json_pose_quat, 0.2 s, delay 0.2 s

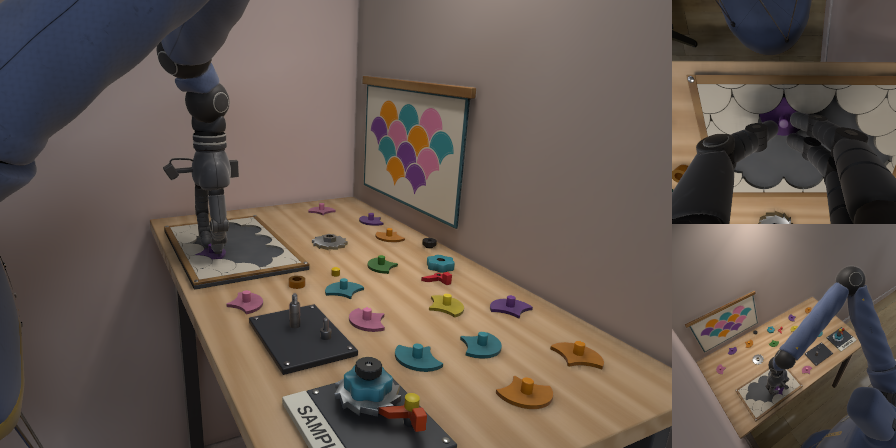R 519 65 40, 0 0 -100, 14 99 0, 13, tips 0 -19 177, 15 17 178, -15 15 177. Base. Camera 224 -878 395, 49 81 -32, 86 -51 2
{"arm": {"position": [0.519, 0.065, 0.040], "rotation": [0.000, -0.073, -0.997, -0.001], "gripper": 0.013, "thumb": [0.000, -0.019, 0.177], "index": [0.015, 0.017, 0.178], "middle": [-0.015, 0.015, 0.177]}, "base": [0.000, 0.000, 0.000]}

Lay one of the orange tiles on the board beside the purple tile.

{"arm": {"position": [0.556, 0.057, 0.075], "rotation": [-0.004, -0.110, -0.994, -0.003], "gripper": 0.019, "thumb": [0.000, -0.022, 0.177], "index": [0.015, 0.021, 0.178], "middle": [-0.015, 0.019, 0.178]}}
